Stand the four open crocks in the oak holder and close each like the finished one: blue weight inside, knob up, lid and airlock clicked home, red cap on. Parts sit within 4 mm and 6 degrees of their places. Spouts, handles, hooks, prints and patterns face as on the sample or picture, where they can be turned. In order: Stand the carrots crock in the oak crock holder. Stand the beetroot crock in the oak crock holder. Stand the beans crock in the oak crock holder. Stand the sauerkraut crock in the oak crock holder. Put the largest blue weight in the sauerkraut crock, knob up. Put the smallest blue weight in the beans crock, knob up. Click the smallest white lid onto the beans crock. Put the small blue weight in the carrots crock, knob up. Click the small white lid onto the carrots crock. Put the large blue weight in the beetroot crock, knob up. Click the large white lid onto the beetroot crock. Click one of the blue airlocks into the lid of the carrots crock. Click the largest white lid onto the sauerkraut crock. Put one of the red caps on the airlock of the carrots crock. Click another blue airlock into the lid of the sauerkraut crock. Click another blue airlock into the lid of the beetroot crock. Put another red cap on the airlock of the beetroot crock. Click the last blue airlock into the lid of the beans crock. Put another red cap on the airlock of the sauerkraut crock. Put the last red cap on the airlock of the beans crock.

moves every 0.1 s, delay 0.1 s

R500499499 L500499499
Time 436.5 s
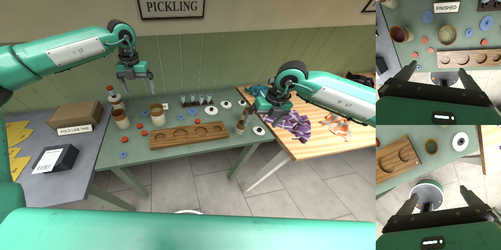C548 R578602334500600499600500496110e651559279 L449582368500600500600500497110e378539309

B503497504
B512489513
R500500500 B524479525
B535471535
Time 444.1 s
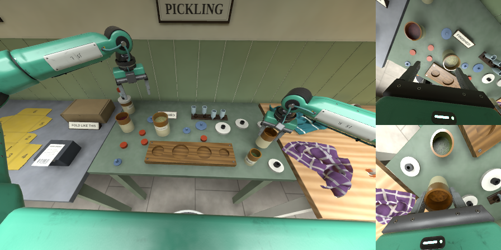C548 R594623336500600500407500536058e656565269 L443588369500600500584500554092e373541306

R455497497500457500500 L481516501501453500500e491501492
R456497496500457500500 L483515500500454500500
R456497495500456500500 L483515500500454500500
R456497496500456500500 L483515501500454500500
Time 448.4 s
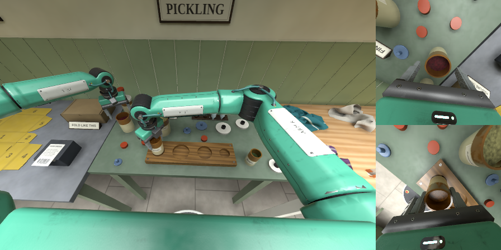C548 R465627328500600500557500582058e558567327 L411624372500600499409500458092e362552295

R501509499 L501519498
R501510498 L501510498501500500470
R501509498 L501503499
R501506499 L501500499
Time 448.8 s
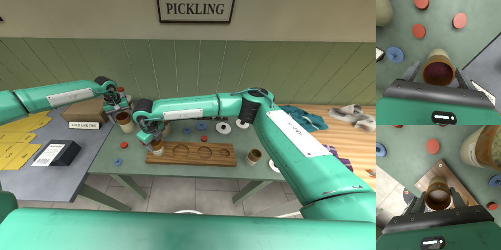C548 R465632328500600500557500582058e558569327 L412631372500600500409500458073e363555295

hold
R501500500
hold
hold
R501500499
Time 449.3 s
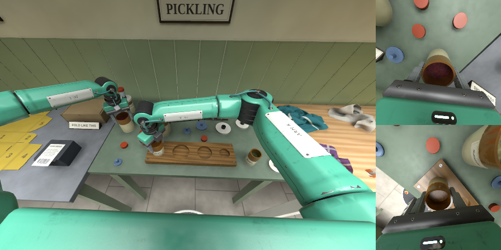C548 R465633328500600499557500582058e558569327 L411631372500600500409500458071e363555296

hold
hold
R501498499500500500500
hold
hold
hold
R501499499500500500513
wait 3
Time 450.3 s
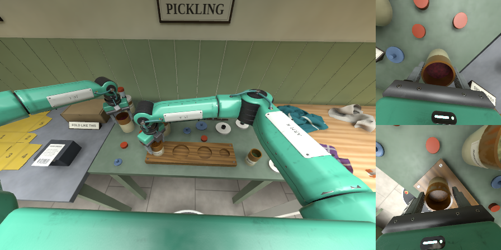C548 R465633328500600499557500582071e558570327 L411632372500600500409500458071e363555296

R501498499 L501497499
R501494499 L501492499
R501483499501500500500 L502481499500502500500
R502466499 L507464497500506500500
R508459497500502501500 L515454493500514500500
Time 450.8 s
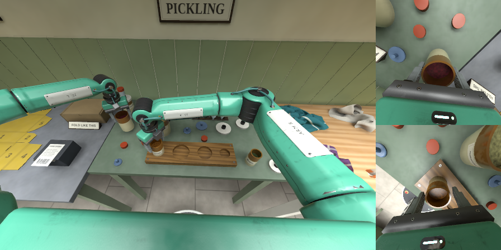C548 R465625328501600500557500582071e559565327 L413625371500600499408500462071e363552294

R522468496500506501500 L529457488501529500500
R537483495500511500497 L539466484501540500500e508487508
R549494495500515500500 L544471483500545500500e511487511
R554500494500516500500 L543471483500546500500e513489513
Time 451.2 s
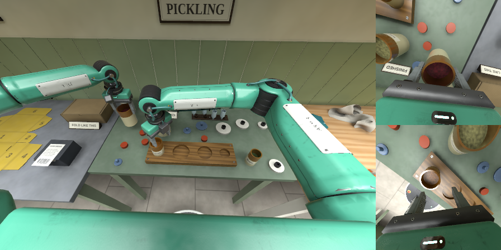C548 R479616327500600500568500573068e573561328 L427610366500600500401500515071e365546297

R555503493500516500500 L542471482500546500500e513491513
R554502493499517500500 L542473482500546500500e515489514
R554502493499517500500 L543479481500546500500e517492516
R555502494500516499500 L543485482500546500500e518495517
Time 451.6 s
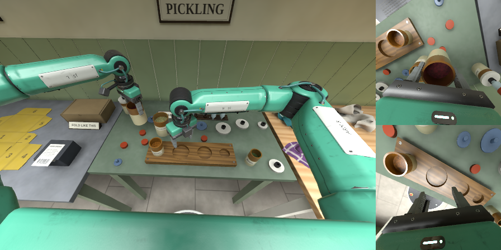C548 R502617324499600500584501554068e596562323 L445600359500600500434500575071e371542303

R556502494500517499500 L543492482500546499500e520497518
R555502493500517500500 L543496482500546499500e522499519
R554502493500517500500 L543498481500546500500e524500520
R555502494499517500500 L543499481500546500500e528499521
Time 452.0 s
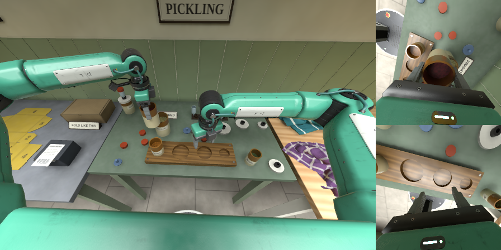C548 R526619322500600501595500531068e618562312 L463598351500600500497500600071e379541310

R555502494499516500500 L543502482500546500500
R554502493500516500500 L542506482500546500500
R554502493500517499500 L542512482500546500500
R553502494500517499500 L541515482500546500500e533511520
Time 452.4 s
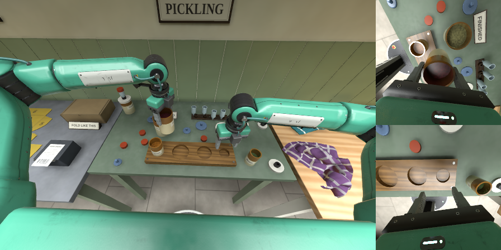C548 R549620319500600500600500506068e639563295 L481602344500600500562500579071e392543319

R554502494500517500500 L542517482500547499500e536510519
R553503494500516500500 L542516481499546499500e536509517
R550507494500515500500 L541516481500545500500
R541509495500513499500 L541516482500546500500
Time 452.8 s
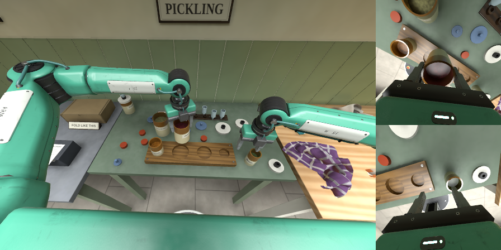C548 R572622317499600500598501481068e654563272 L500610336500600500598500520071e408547327

R524507497500508499500 L540516483500546500500
R510504498 L540516483500546499500
R503501499500501500500 L538516483500544499500
L532514485500537500500e535510506
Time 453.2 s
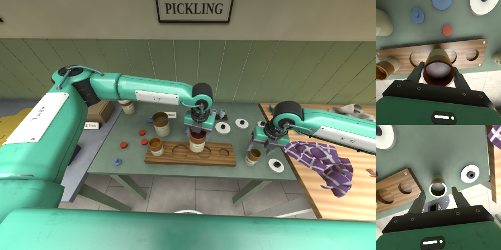C548 R579624317500600500597500474068e657563265 L517618329500600500589500454071e425554332

L521509489500524500500e524505503
L509503494500511500500e512501501
hold
hold
